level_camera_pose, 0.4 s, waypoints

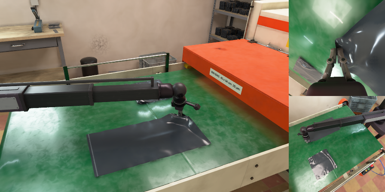R 199 684 971, 17 93 32, -38 36 -85, 2. Camera 1530, 0 51 86, 100 0 0
R550671493517593532462536415002

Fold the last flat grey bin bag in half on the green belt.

R546664485532579553470561427000
